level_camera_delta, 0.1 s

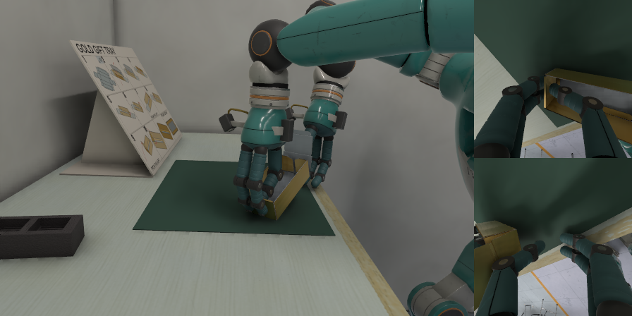R 139 207 661, -22 93 -30, 55 37 75, 23, tips 0 -21 146, 12 19 146, -12 19 146. L 43 210 536, -4 100 -5, 59 6 81, 0, tips 0 2 140, 12 -10 147, -12 -10 148. Base. Camera 234, 1 25 97, 100 -3 0

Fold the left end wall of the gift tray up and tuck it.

R501500501500500500499t500501500i500500500m500499500 L500501500500500500500t500489494i500519491m500519491 B500500500
